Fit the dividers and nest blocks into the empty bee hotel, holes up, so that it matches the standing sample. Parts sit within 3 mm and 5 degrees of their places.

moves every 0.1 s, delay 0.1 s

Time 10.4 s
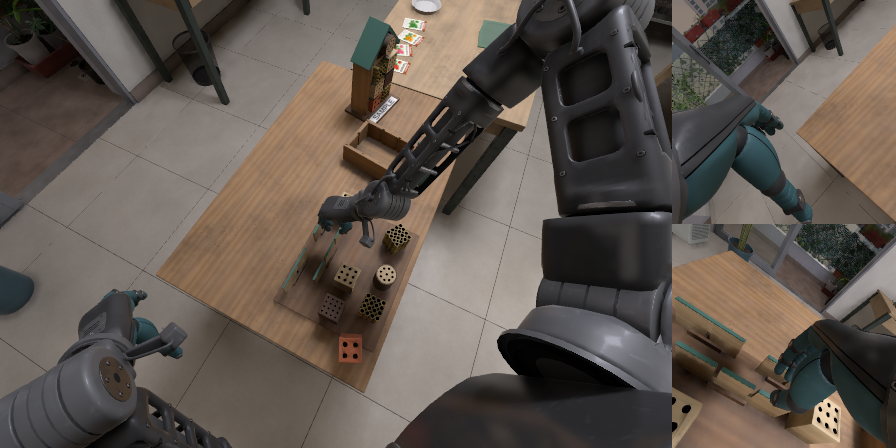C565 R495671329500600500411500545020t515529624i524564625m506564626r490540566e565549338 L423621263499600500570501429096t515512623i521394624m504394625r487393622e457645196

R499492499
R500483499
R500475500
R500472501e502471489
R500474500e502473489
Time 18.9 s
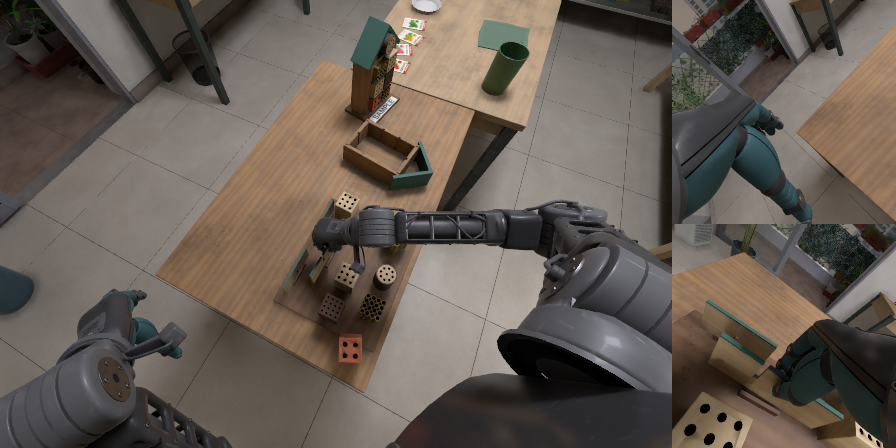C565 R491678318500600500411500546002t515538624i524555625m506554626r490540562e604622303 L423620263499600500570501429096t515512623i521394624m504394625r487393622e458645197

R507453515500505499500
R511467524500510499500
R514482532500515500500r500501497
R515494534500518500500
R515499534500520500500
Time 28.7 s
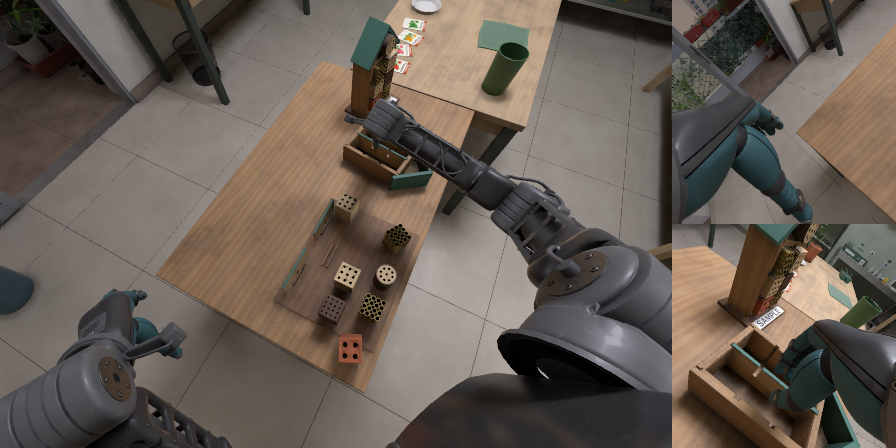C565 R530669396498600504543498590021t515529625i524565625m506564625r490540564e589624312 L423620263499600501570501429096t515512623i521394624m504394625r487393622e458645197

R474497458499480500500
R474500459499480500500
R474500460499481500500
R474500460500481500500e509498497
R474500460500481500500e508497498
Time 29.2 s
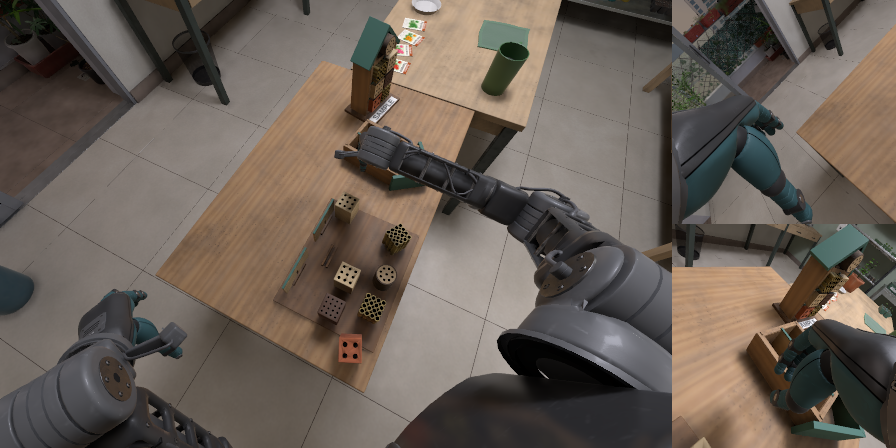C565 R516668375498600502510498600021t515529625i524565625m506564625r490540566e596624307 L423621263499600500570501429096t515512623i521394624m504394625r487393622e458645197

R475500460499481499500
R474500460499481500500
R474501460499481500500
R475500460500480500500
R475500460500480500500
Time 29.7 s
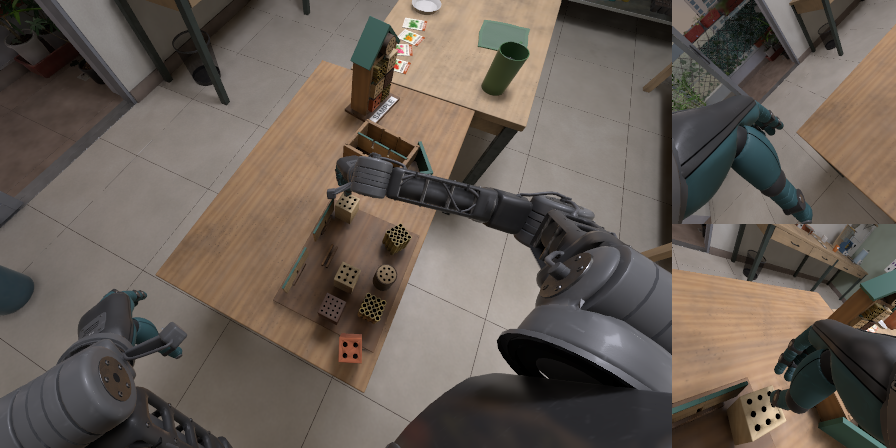C565 R503668355498600501475499597021t515529625i524565625m506564625r490540566e598624306 L423620263499600500570501429096t515512623i521394624m504394625r487393622e458645197

R474500460500481500500
R474500460499481499500e492503502
R474500459499481500500e491503503
R475500460500481500500
R475500460500481500500
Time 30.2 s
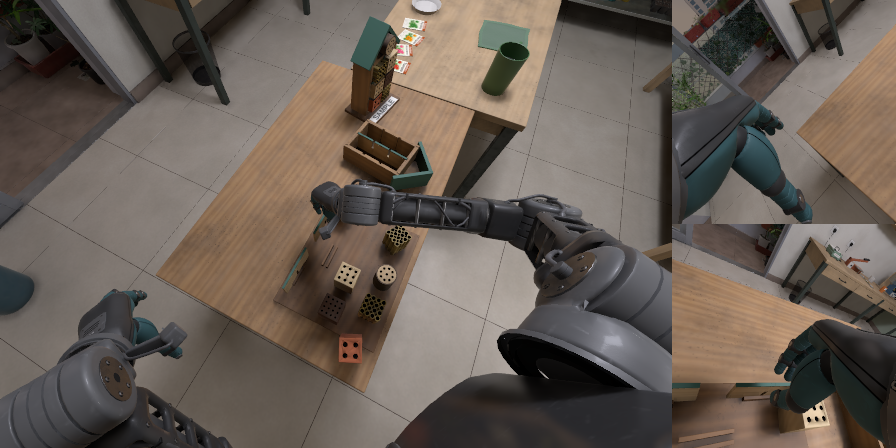C565 R489668334499600500444499583021t515529625i524565625m506564625r490540566e595625306 L423621263499600500570501429096t515512623i521394624m504394625r487393622e458645197

R474499460500481500500
R474500460500480500500
R474500460500480500500
R474501460500481499500
R474504459500484499500
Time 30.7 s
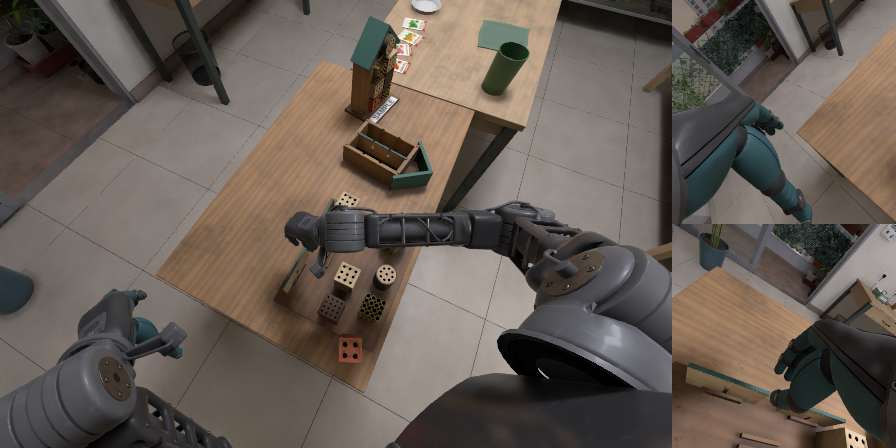C565 R475668314500600500419499558021t515529625i524565625m506564625r490540566e587630306 L423620263499600500570501429096t515512623i521394624m504394625r487393622e458645197

R475509461500488500500
R482516472499493500500
R491520486499497500500
R498514496
hold
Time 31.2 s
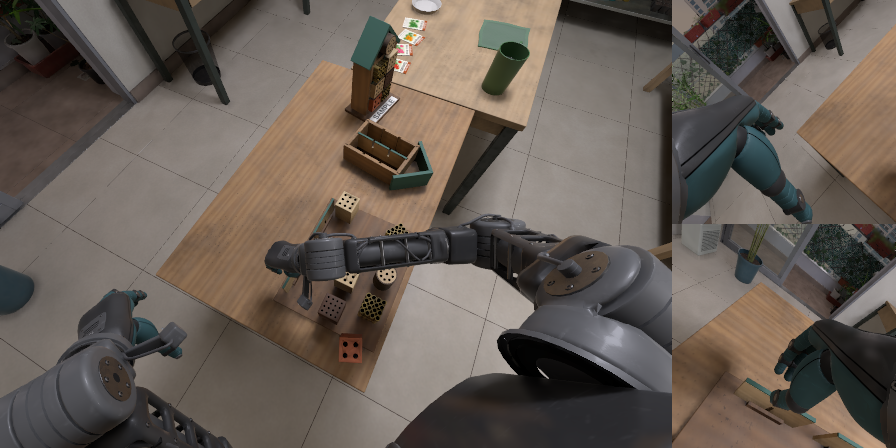C565 R466674300501600500411501545021t515529625i524565625m507564625r490540566e577636302 L423620263499600500570501429096t515512623i521394624m504394625r487393622e458645197

hold
hold
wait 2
R499507501
R499514502
R499519501
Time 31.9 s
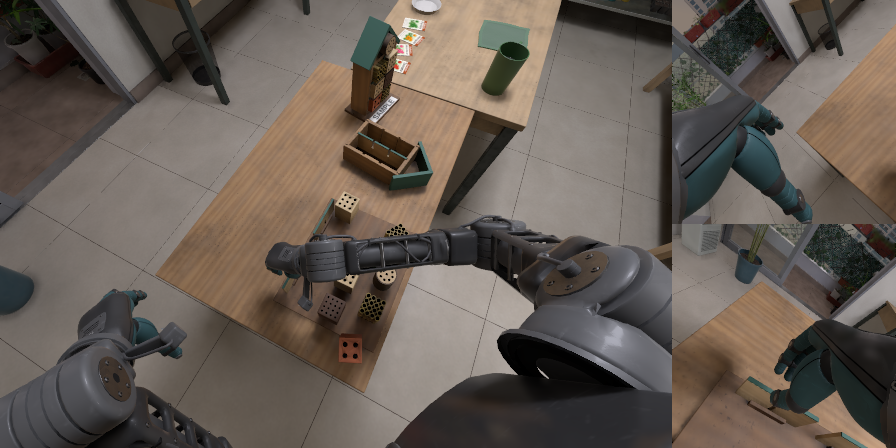C565 R466676300500600500411500545021t515529625i524565625m507564625r490540566e578636301 L423620263499600500570501429096t515512623i521394624m504394625r487393622e458645197

R500519500e502501498
R500519500e501501498
R500516500e501501498
R500509500
R500503500
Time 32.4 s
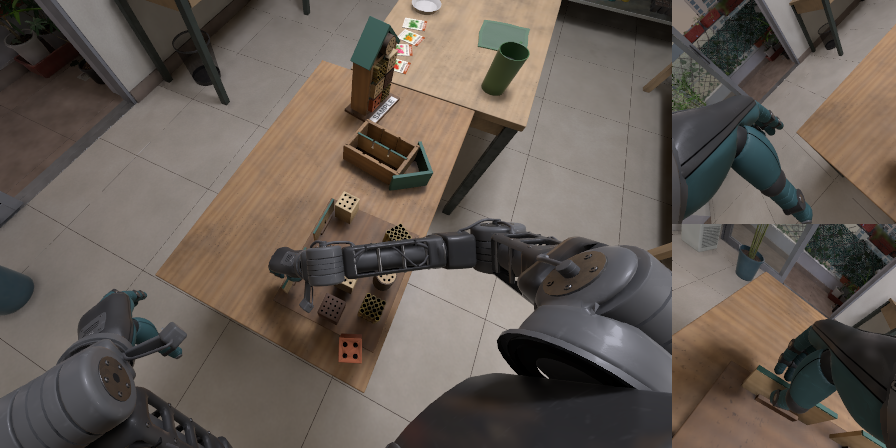C565 R466685300500600500411501545021t515529625i524565625m507564625r490540566e578637300 L423620263499600500570501429096t515512623i521394624m504394625r487393622e458645197

hold
R500500500500501500500
R500500500
hold
Rt500506500i500495500m500495500
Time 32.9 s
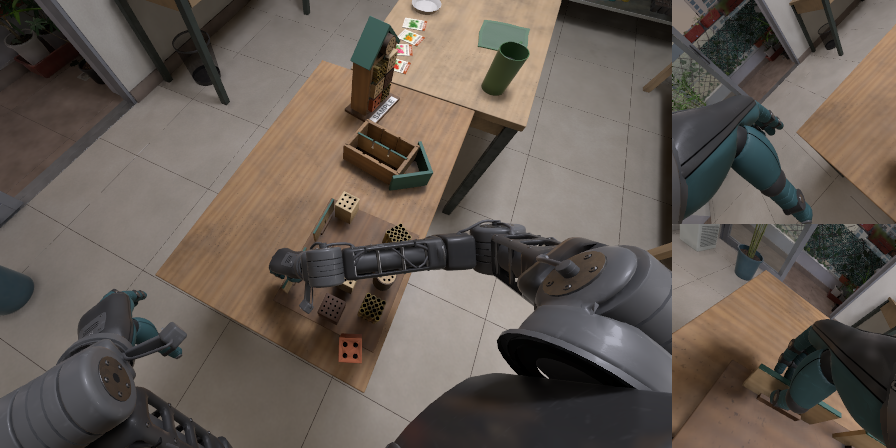C565 R466686300500600500411500546021t515529625i524565625m507564625r490540566e578637300 L423620263499600500570501429096t515512623i521394624m504394625r487393622e458645197

hold
Rt500506500i500495500m500495500
Rt500506500i500494500m500494500
Rt500505500i500495500m500494500
Rt500505500i500494500m500494500
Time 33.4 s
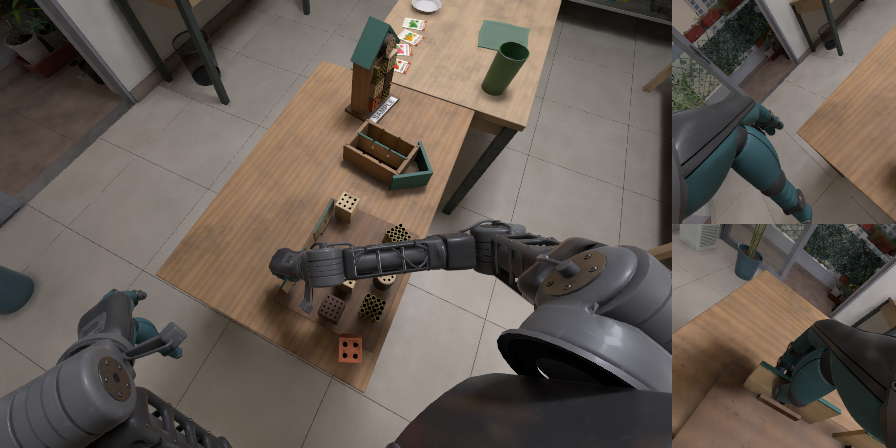C565 R466686300500600500411500546006t515537625i524558626m507557626r490540566e578637300 L423620263499600500570501429096t515512623i521394624m504394625r487393622e458645197

R500498500t500501499i500494499m500499499
R500488500t500506498i500498499m500498498
R501474501t501511497i499498499m499496498r500500499
R503460507t502516495i498497498m499494498r500500497
R508454514i498495498m499493497
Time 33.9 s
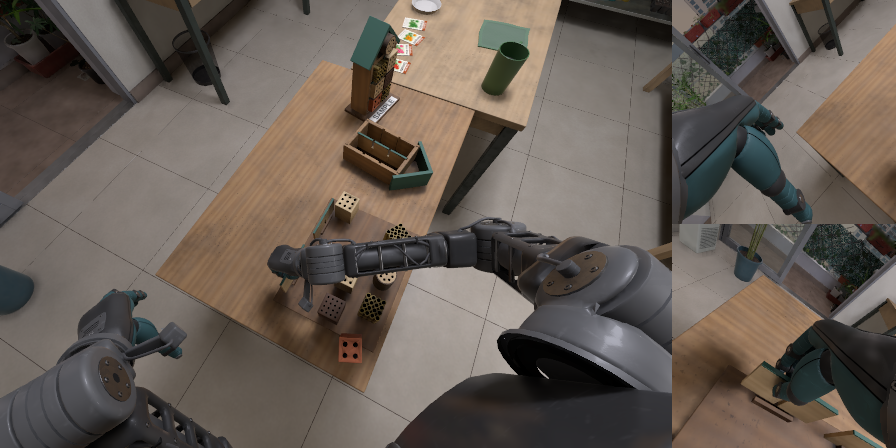C565 R466679300500600500411500546003t515538625i524555626m506555626r490540565e578637301 L423620263499600500570501429096t515512623i521394624m504394625r487393622e458645197

R515457526501501500500i499494498r500500497
R521467537500502500500t501513496r500500497
R525477545500502500500
R527484548500502500500r500500497
R528490549500503500500
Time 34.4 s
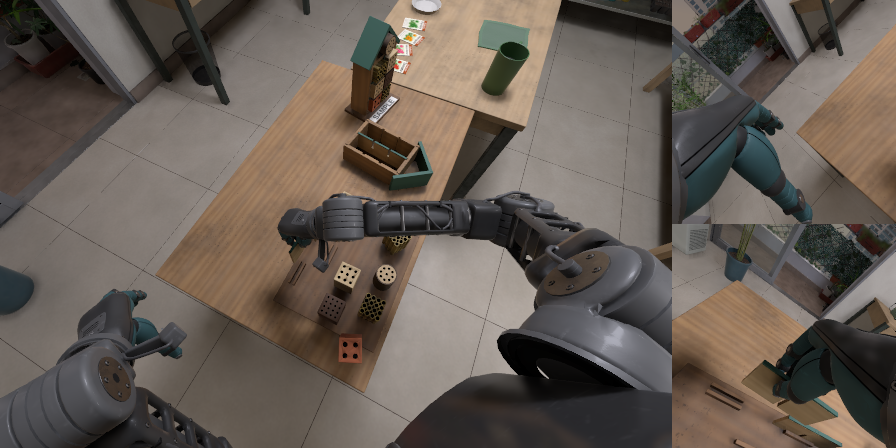C565 R475661317500600500412500548002t515539625i524555626m506555626r490540561e586627310 L423620263499600501570501429096t515512623i521394624m504394625r487393622e458645197

R528495550500503499500r500501497
R528498551500503499500e527467512
R528499551
R528500551500502500500t501513495r500501498
R528500551500503500500
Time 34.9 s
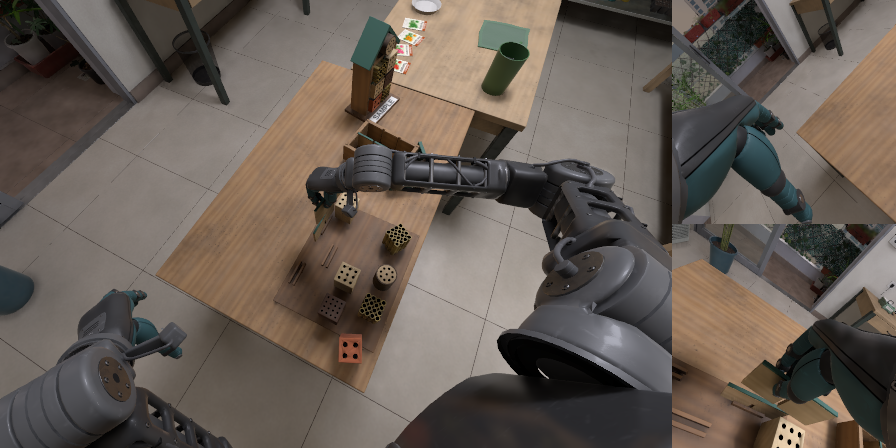C565 R490659343500600500414500552002t515539625i524555626m506555626r490541557e600611316 L423620263499600501570501429096t515512623i521394624m504394625r487393622e458645197

R528500551500503500500
R528500551501503500500
R528501551501503500500
R528500551
R528500551500503500500
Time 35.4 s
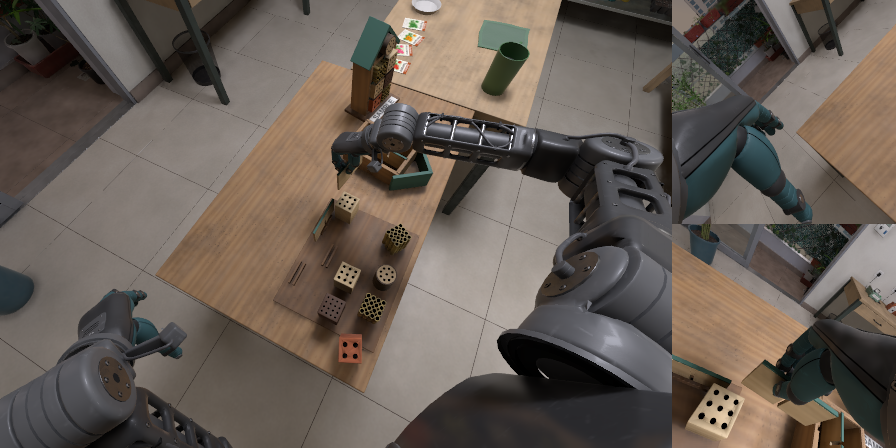C565 R506659369500600500417500556002t515539625i524555626m506555626r490542556e607598319 L423621263499600501570501429096t515512623i521394624m504394625r487393622e458645197

R528499551
R528500551501503500500
R528501551501503500500
R527507549
R524514544i498493497m500494497r500501500
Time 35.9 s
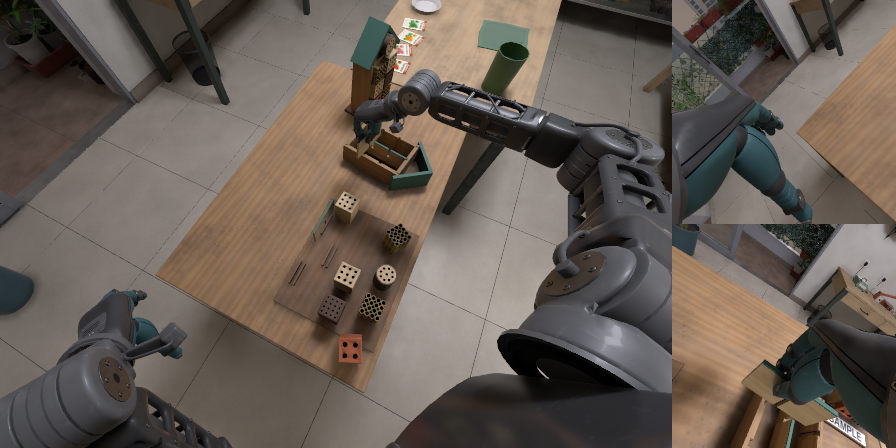C565 R521659395500600500420500559002t515539625i524555626m506555626r490542556e606596321 L423620263499600501570501429096t515512623i521394624m504394625r487393622e458645197

R516520529501501500500
R508522514
R502515504
R500506501
hold
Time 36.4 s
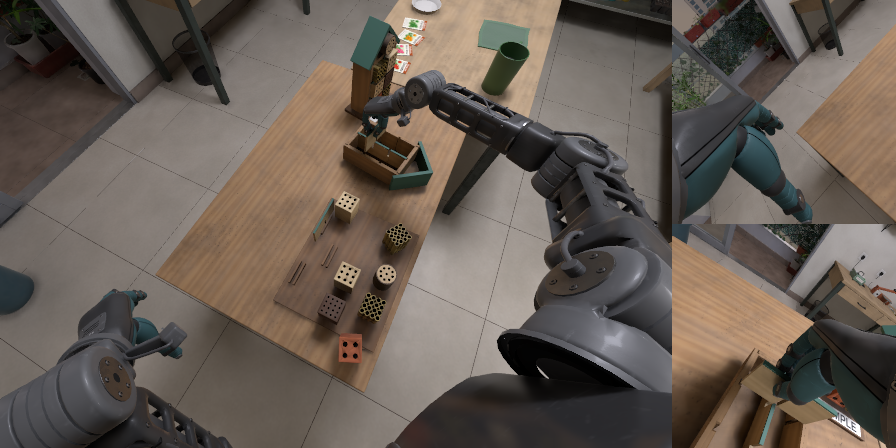C565 R527668405500600500420500560002t515539625i524555625m507555626r490543556e600603321 L423620263499600500570501429096t515512623i521394624m504394625r487393622e458645197

hold
R499500500505499499500
R498501499508498499500
R499502499507498500500
R499502500
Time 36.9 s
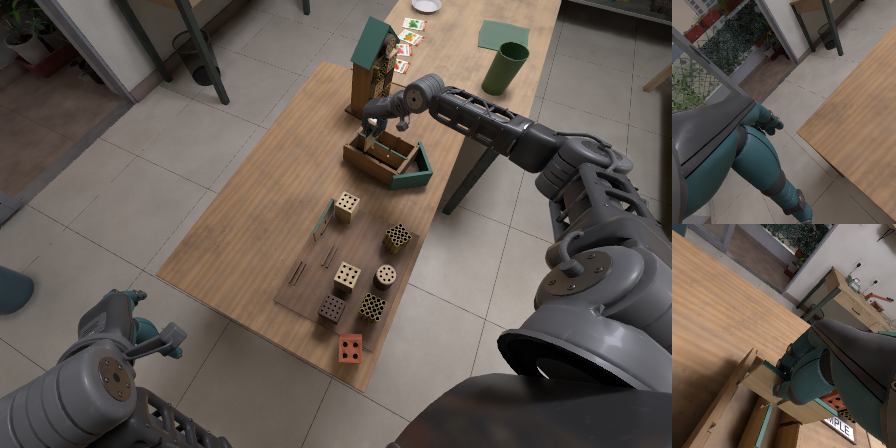C565 R526668405501600508419496559002t515539625i524555625m507555626r490543556e601603321 L423620263499600500570501429096t515512623i521394624m504394625r487393622e458645197

R500503500
R499504500
R500505500
R500504500
R500504500
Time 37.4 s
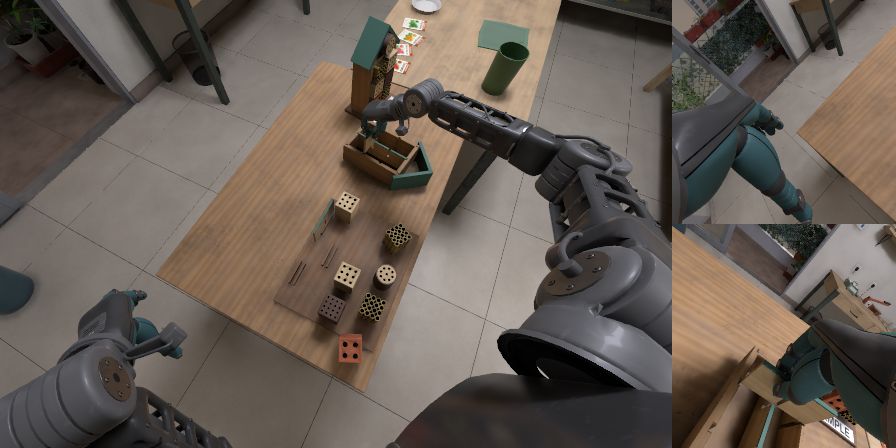C565 R526670405500600509419495558002t515539625i524555625m507555626r490543556e601604320 L423620263499600500570501429096t515512623i521394624m504394625r487393622e458645197

R500504500
R500505500
R500505500
hold
hold
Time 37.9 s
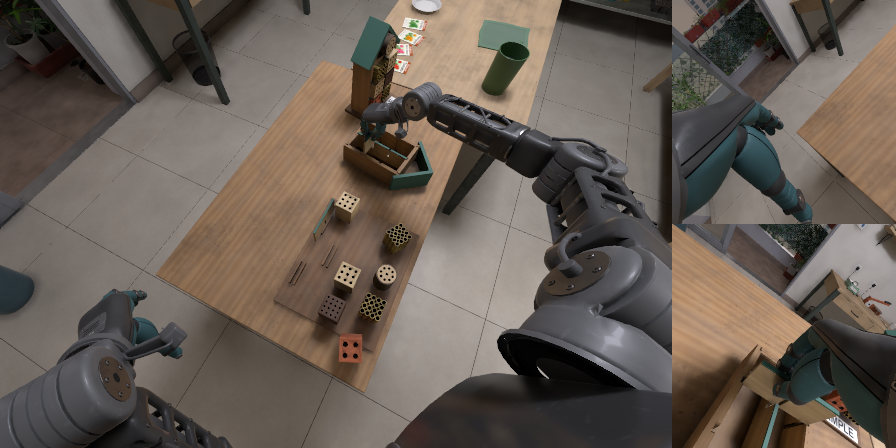C565 R526672405500600509419495558002t515539625i524555625m507555625r490543556e601605320 L423620263499600500570501429096t515512623i521394624m504394625r487393622e458645197

hold
R501496501
R501492500
R500489500
R499490499
R499493499
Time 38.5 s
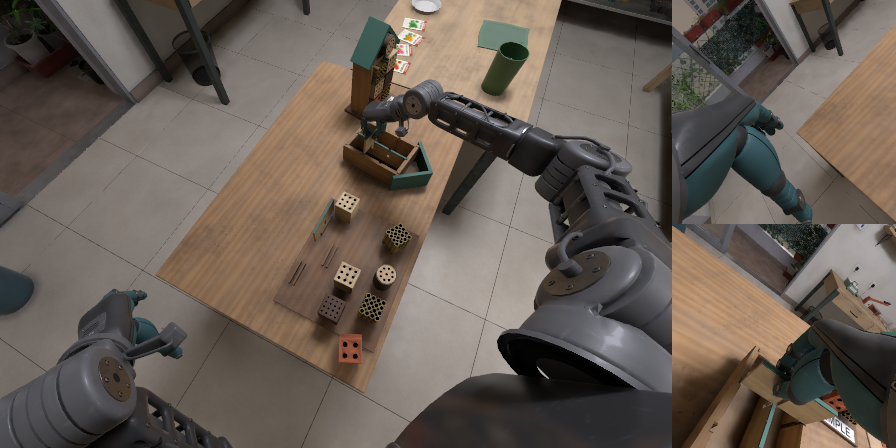C565 R526670405500600509419495558002t515539625i524555625m507555625r490543556e601604320 L423621263499600500570501429096t515512623i521394624m504394625r487393622e458645197

hold
R500500500
hold
Rt500513496i499495498
hold
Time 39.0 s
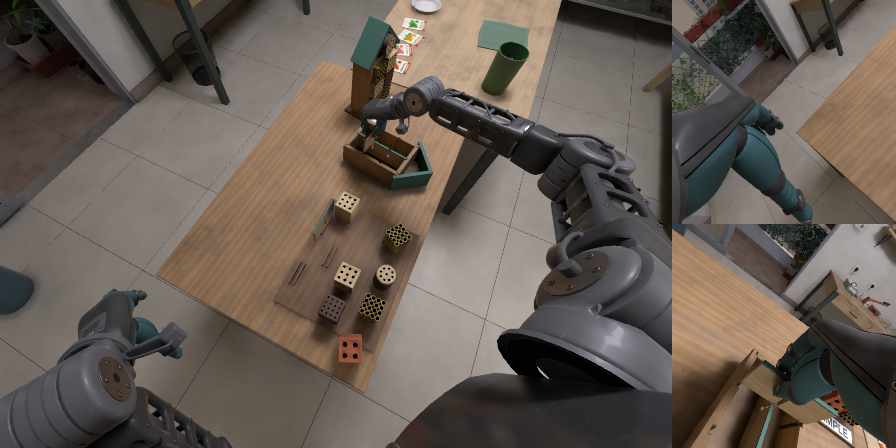C565 R526668405500600509419495558002t515539625i524555625m507555625r490543556e602603320 L423620263499600500570501429096t515512623i521394624m504394625r487393622e458645197

R500500501
R501501502499500501500
R501502502
R501504502
R500505501
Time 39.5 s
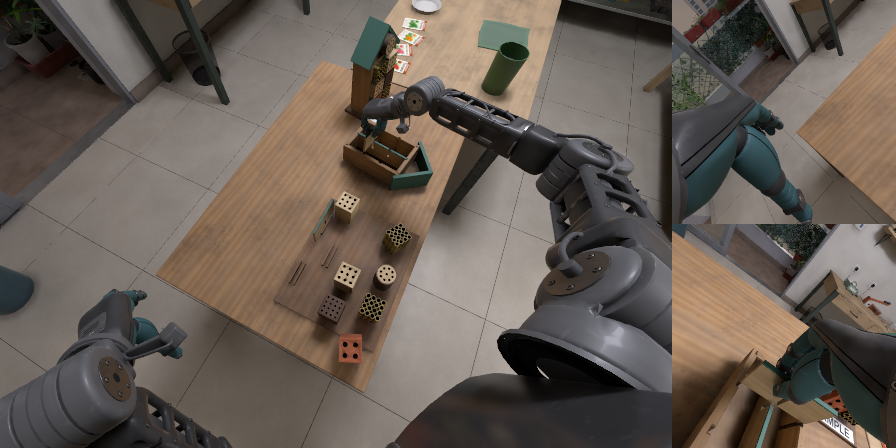C565 R526668406499600508419495558002t515539625i524555625m507555625r490543556e601603320 L423620263499600500570501429096t515512623i521394624m504394625r487393622e458645197

R500505500
R500504500
R500504500
R500505500
R500505500
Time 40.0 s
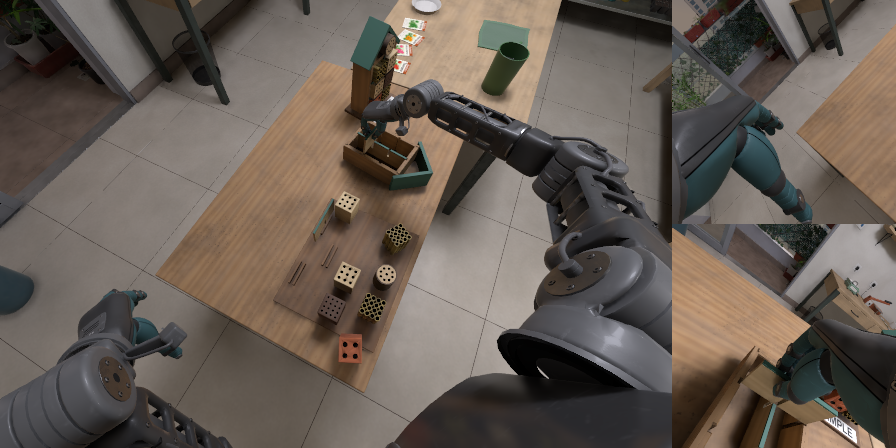C565 R526671406499600508419495558002t515539625i524555625m507555625r490543556e600605320 L423620263499600500570501429096t515512623i521394624m504394625r487393622e458645197

R501504501
hold
R502501501
hold
hold
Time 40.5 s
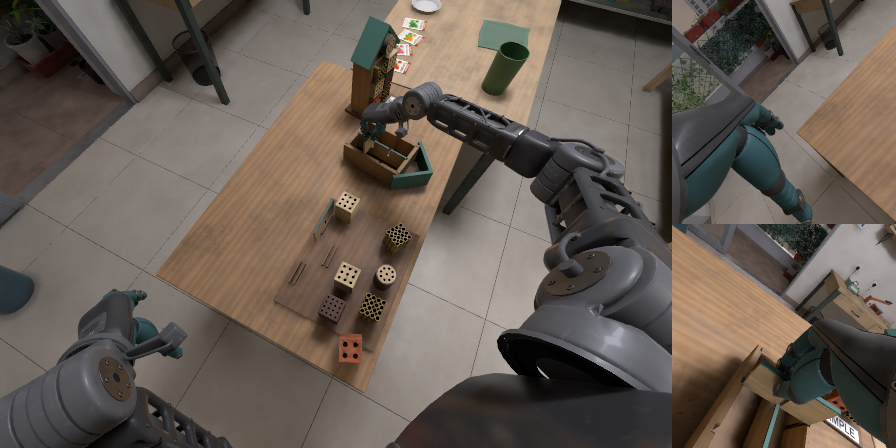C565 R526672406499600508419495558002t515539625i524555625m507555625r490543556e600605320 L423620263499600500570501429096t515512623i521394624m504394625r487393622e458645197

R500500501
R500498501
R500493500
R500489499
R499488499
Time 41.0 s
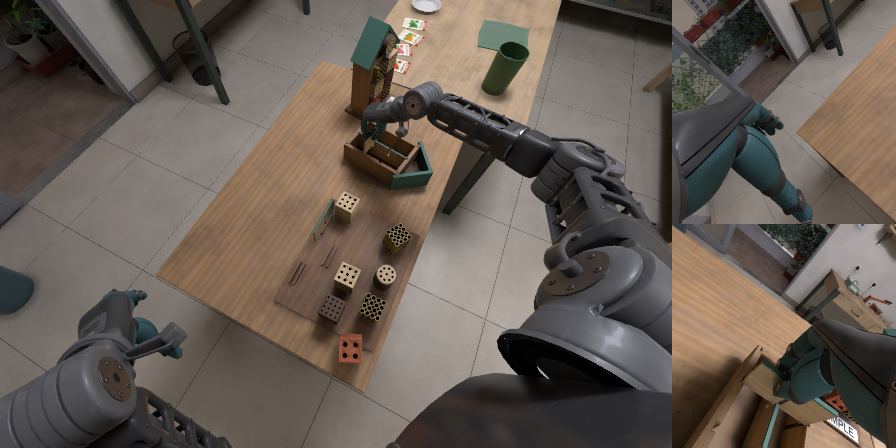C565 R526671406499600508419495558002t515539625i524555625m507555625r490543556e600605320 L423620263499600500570501429096t515512623i521394624m504394625r487393622e458645197

R499491499
hold
hold
hold
R500501501500501500500
R501502502500502500500
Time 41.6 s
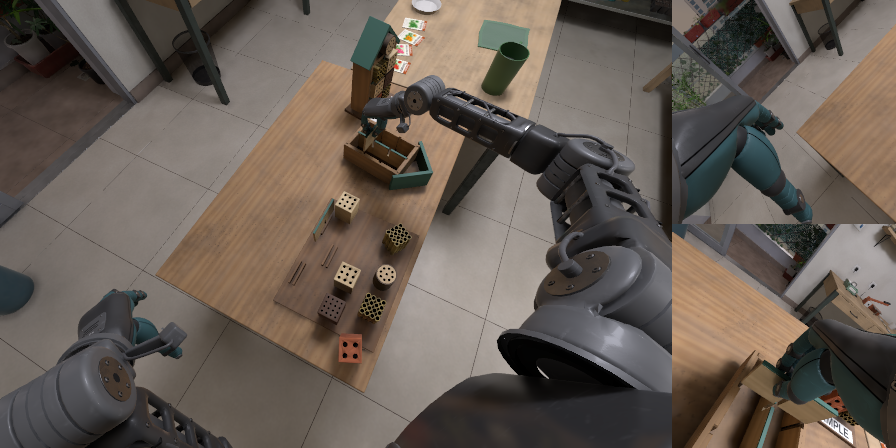C565 R526668405499600508419495558002t515539625i524555625m507555625r490543556e602603320 L423620263499600500570501429096t515512623i521394624m504394625r487393622e458645197

R501504501
R500504500
R500505500
R500504501
R500504501
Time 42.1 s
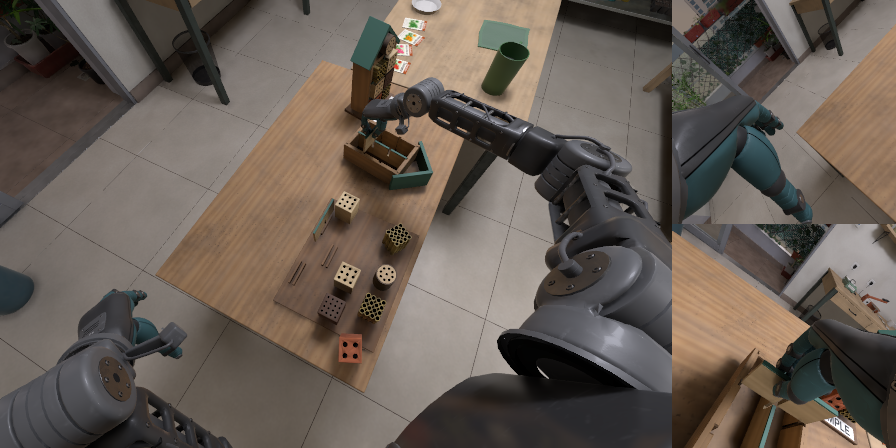C565 R526670406500600508420495560002t515539625i524555625m507555625r490543556e601604320 L423620263499600500570501429096t515512623i521394624m504394625r487393622e458645197

R500504500
R500505500
R500505500
hold
R500501500
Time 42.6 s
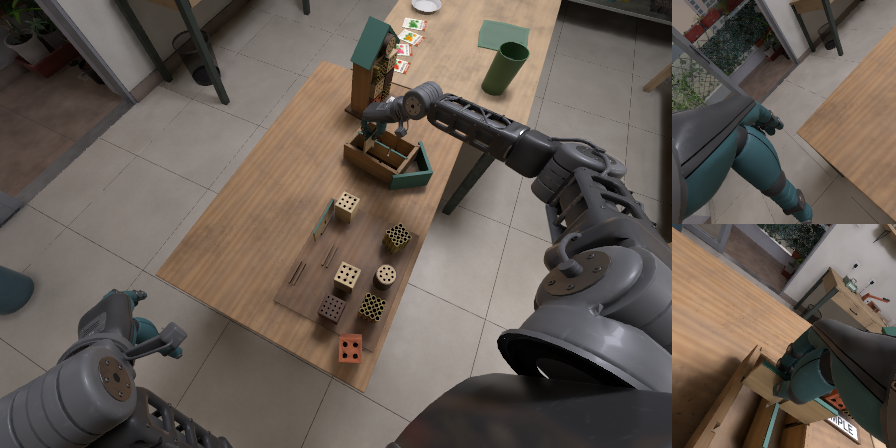C565 R526672406500600508420495560002t515539625i524555625m507555625r490543556e600605320 L423620263499600500570501429096t515512623i521394624m504394625r487393622e458645197

hold
hold
R500504499501500500500
R500508499
R500511499501500501500
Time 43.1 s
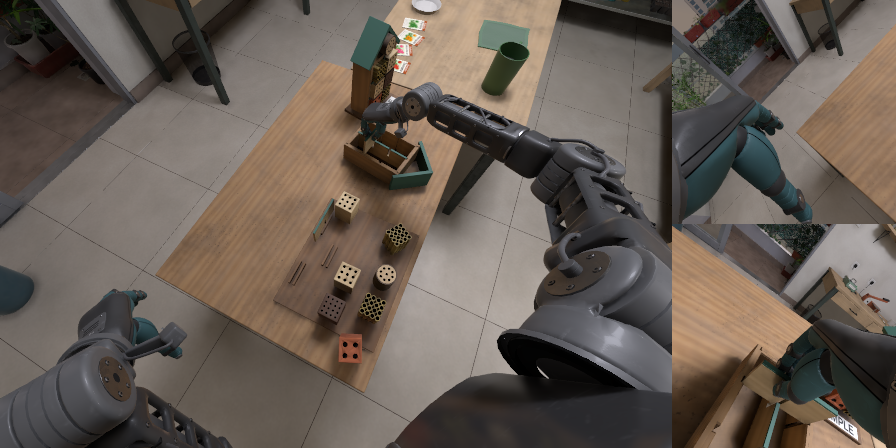C565 R526673406500600509420494560002t515539625i524555625m507555626r490543556e600606320 L423620263499600500570501429096t515512623i521394624m504394625r487393622e458645197

R500510500
R501509500
R500508500
R500508500
R500509501
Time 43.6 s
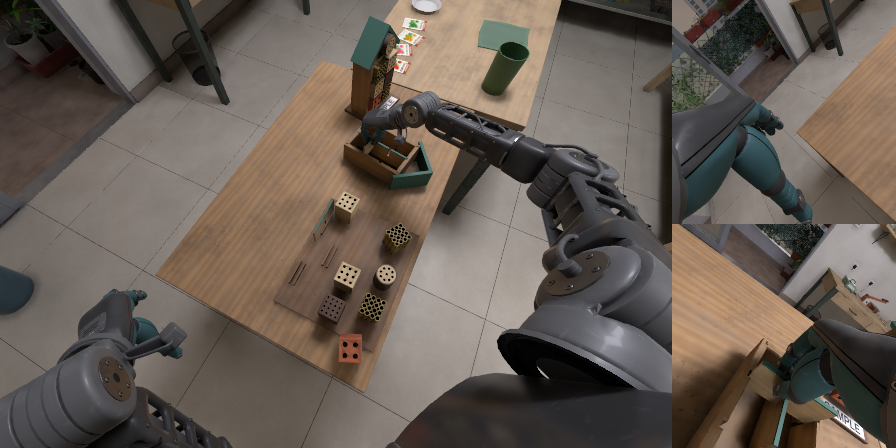C565 R526678406499600509420493560002t515539625i524555625m507555625r490543556e599608319 L423620263499600500570501429096t515512623i521394624m504394625r487393622e458645197

R500511501
R500512500
R500512500
R500510500
R500507500
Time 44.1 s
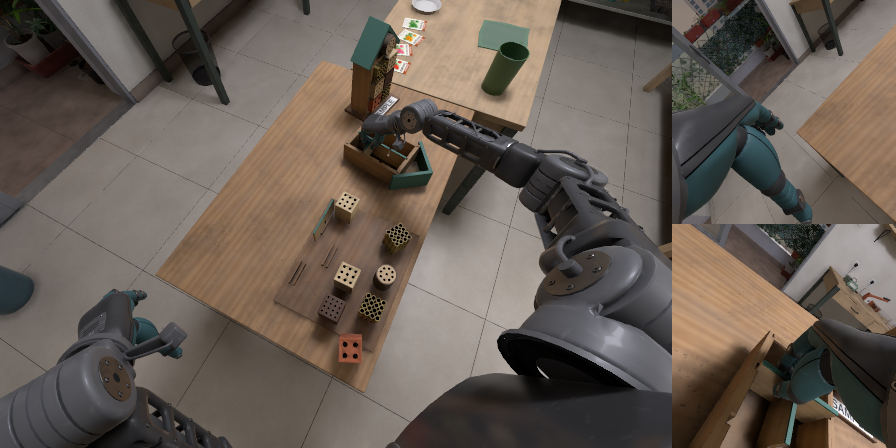C565 R526683406499600509420493560002t515539625i524555625m507555625r490543556e597611318 L423620263499600500570501429096t515512623i521394624m504394625r487393622e458645197

R500505500
R500503500
hold
hold
Rt500510497i499496499m499496499
R500499500t500503499i500499500m500498500
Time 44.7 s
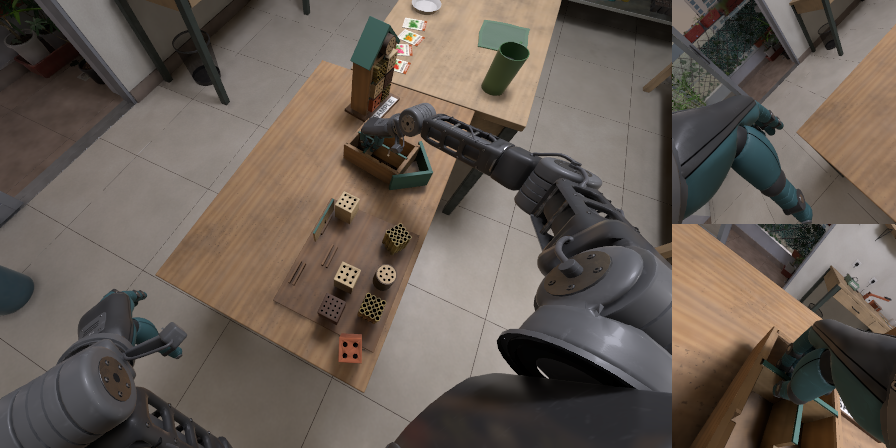C565 R526686406499600509420493560002t515539625i524555625m507555625r490543556e596612318 L423620263499600500570501429096t515512623i521394624m504394625r487393622e458645197

R500498500t500499500i500501500m500501500
R500496500t500497500i500503500m500503499
R500488500t500495500i500505500m500505499
R499478499t500490499i500510500m500509499r500498504
R496468492t500493500i500506500m500507500r500497506
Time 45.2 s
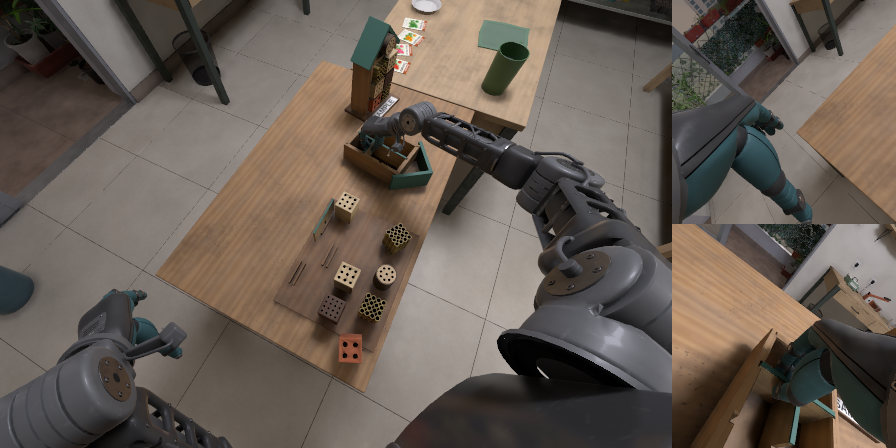C565 R526684405499600509420493559008t515536625i524558626m507558625r490543556e597611318 L423620263499600500570501429096t515512623i521394624m504394625r487393622e458645197

R490465483499499500500m500504500r500498508
R483471471498497499500
R478481461497497499500r500500504
R474490455498497500500e510489499
R474495454498496500500t500501499
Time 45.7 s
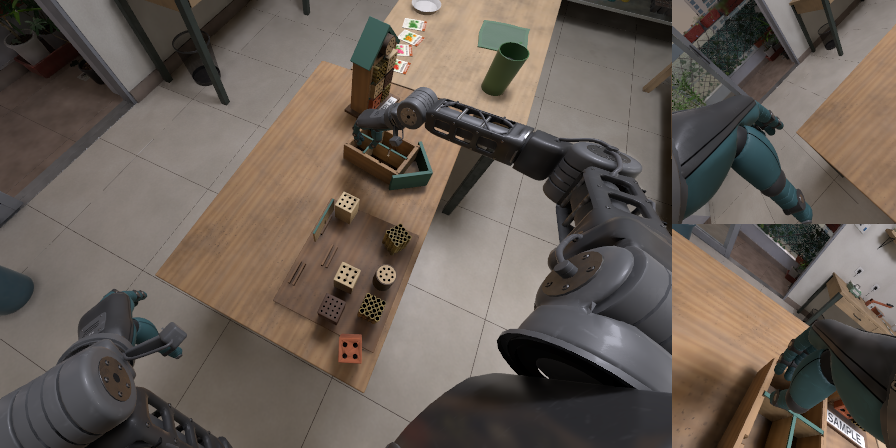C565 R520669395499600508418495558021t515529625i524565625m507565625r490540564e605602318 L423620263499600501570501429096t515512623i521394624m504394625r487393622e458645197

R474498455498496500500r500500501
R473500455497496500500
R473501454497496500500
R473500455498496500500
R474500455498497500500
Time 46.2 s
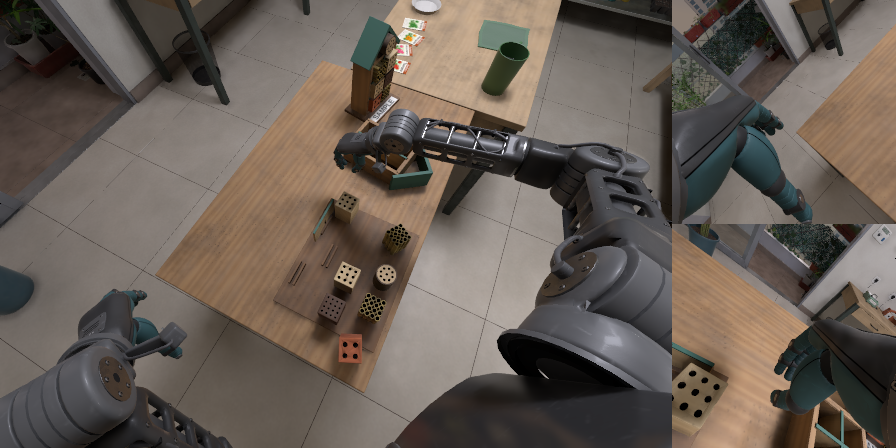C565 R506668372499600505415497552020t515530624i524565625m507565625r490540566e606603317 L423620263499600500570501429096t515512623i521394624m504394625r487393622e458645197

R474500455498497499500
R473500455498496499500
R473501456498496500500
R475505458498497500500
R479511462498497500500
